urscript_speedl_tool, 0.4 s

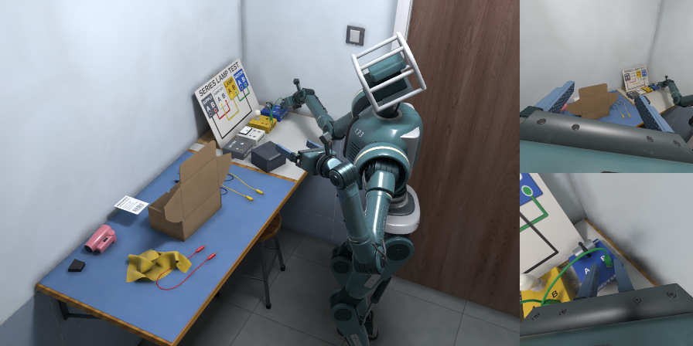R 124 1377 2552, -47 58 67, 82 1 57, 28. L 102 910 1420, -59 7 80, 79 25 56, 110. Base. Camera 1460, 0 58 82, 100 0 0

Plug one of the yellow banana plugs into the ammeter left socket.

speedl(in_tool([0.106, -0.030, -0.134, 0.32, -0.33, -0.05]), a=5) # right
rq_move(191) # right
speedl(in_tool([0.000, 0.000, 0.000, 0.00, 0.00, 0.00]), a=5) # left
rq_move(0) # left
set_base([0.000, 0.000, 0.000])
